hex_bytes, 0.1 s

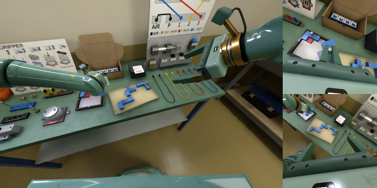R 145 194 287, -52 67 53, 47 -29 84, 110. L -245 380 387, -34 68 66, 89 0 46, 12. Base. Camera 498, 0 76 64, 100 0 0

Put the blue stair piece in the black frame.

8008008008008008000008097828076FD8008F1FFF800800800
